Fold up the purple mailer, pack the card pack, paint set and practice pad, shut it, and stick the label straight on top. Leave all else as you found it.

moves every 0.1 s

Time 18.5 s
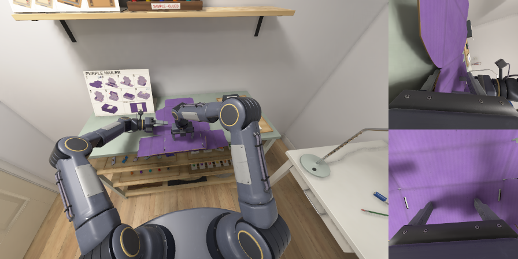C547 R483654372499599510599500514099e532558317 L456645390591532525539413470055e396591305

L497500493524505521465
L498496492523504522500
L500494490522503522500
L501493488521501521500
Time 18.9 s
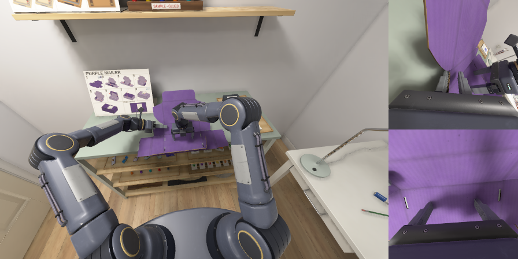C547 R483654372499599510599500514099e532558317 L455645388582547532557438446021e395579299

L501493486520499519500
L501494485520499517500
L501495484520499515500
L501498484519498513500
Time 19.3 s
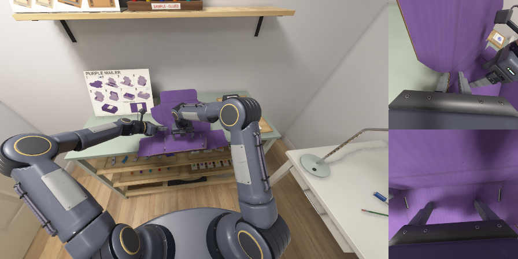C547 R483654372499599510599500514099e532558317 L455643383567555551570477433021e392571290

L501499484517498512500
L501500488510499508500
hold
L501501497
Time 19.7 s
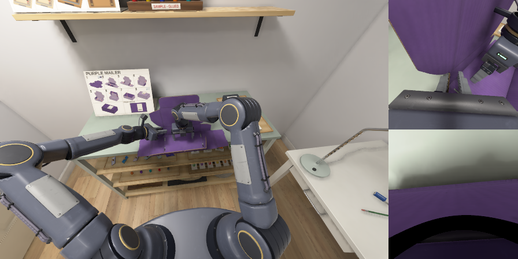C547 R483654372499599510599500514099e532558317 L455642379559553561573496432021e388571285

hold
R502511499500501500460 L500501498500500500479
R502511499500501500460 L495501498
R502511499500501500460 L489502498501500500500
L490503498501500501500
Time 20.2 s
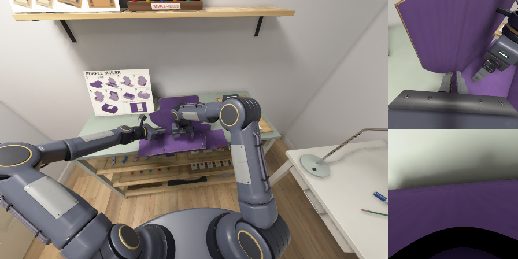C547 R483654372499599510599500514099e532558317 L453642379559552562573498432009e386572284

R503509499500501501500 L496506498501500502500
R508497498501501504460 L497508498500499502500
R514485498502501508460 L498509498500499502500
R525479502504501515460 L498510498
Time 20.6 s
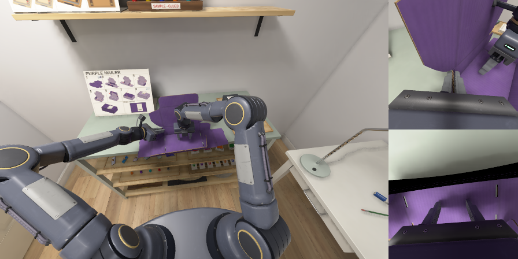C547 R486652372494599512599505513059e536555315 L453642379559551563573501431006e385573283

R538482506504501520460
R546489510504502523460
R546492511504502525463 L499509498498499502500
R546493512504503525500
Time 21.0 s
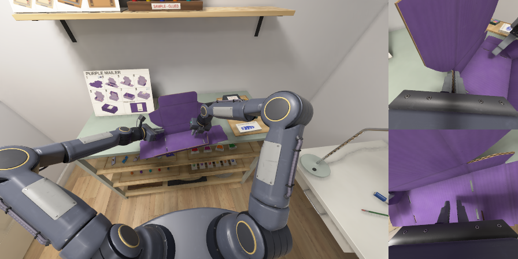C547 R502647375465592518593534512008e563552311 L452642379558551563573502431005e385573283

R546494513503503523500
R547496514503504520500 L500509497
R547497516504504518500e557529490
R544497518504504517500
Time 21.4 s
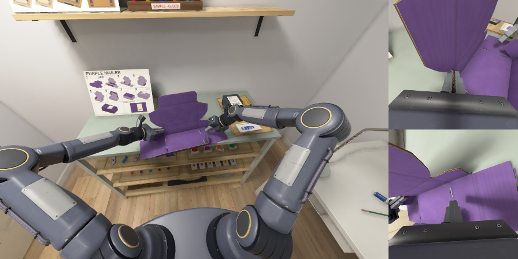C547 R521645381441577524580559510000e588561307 L452642379558551563573502432005e385573283

R537497521503503515500
R521498532502502512500
R501500538500501507500
R481503521
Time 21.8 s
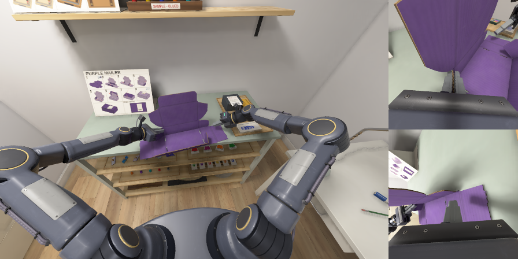C547 R530644392430565528570571510000e597573311 L452642379558551564573502432005e384573283

R470505494500500501500
R477506470
R489505459
R488505457
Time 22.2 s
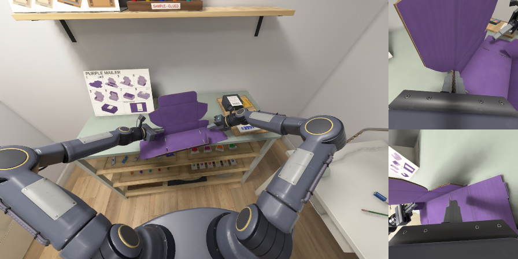C547 R521646386429564528569572509000e597571309 L452642379558551563573502432005e385573283

R476506463
R464507475
R458506489
R456506505
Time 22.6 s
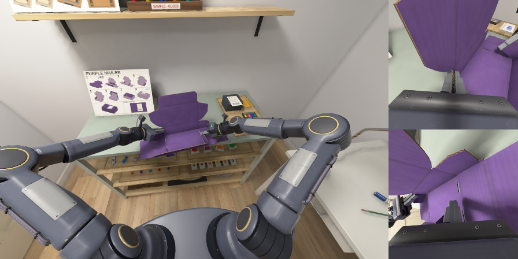C547 R509649375429564528569572509000e594568309 L452642379558551563573502432005e385573283

R460504517
R475501515
R491500506
hold
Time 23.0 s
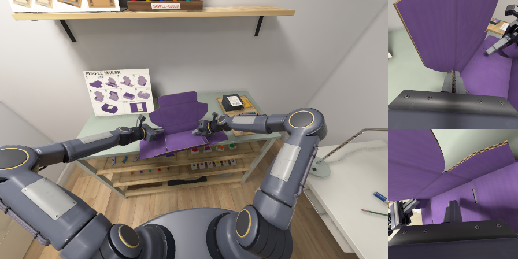C547 R498650380429564528569572509000e586570316 L452642379558551563573502431005e385573283

R501499500
hold
R502497498
R511489490
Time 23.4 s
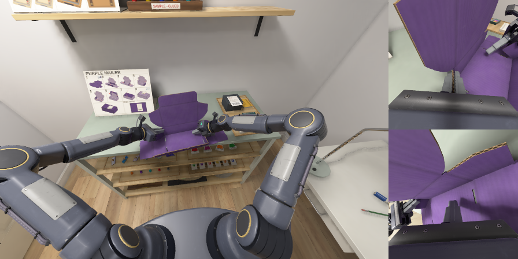C547 R498650380429564528569572509000e586570316 L452642379558551563573502432005e385573283

R520479483500500499500
R523471483501501496500
R521468487502501493500
R518469489503501486500
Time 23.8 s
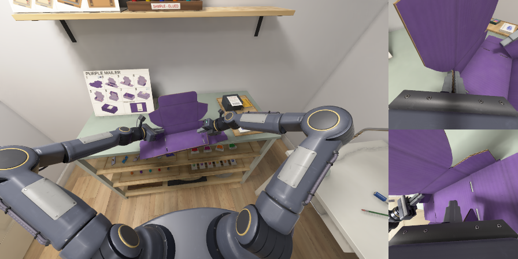C547 R506639374432567530572569509000e588559305 L452642379558551563573502432005e385573283

R516473489505501480500
R509482492504501485500
hold
hold
